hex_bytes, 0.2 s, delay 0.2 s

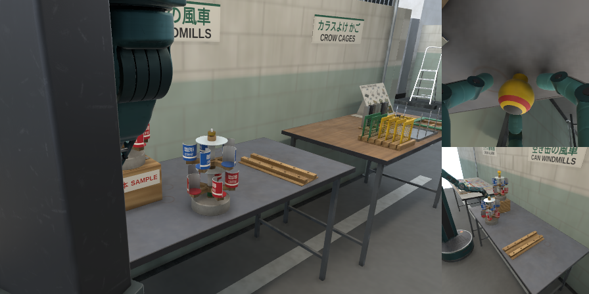R -505 611 1023, -39 90 17, -40 0 -92, 60, tips 0 -39 152, 33 19 152, -33 19 152. Base. Camera 643, 1 32 95, 100 -2 0

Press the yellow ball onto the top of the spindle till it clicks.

800800800800800800BF58008638007AE7CC8008597CC800800800800
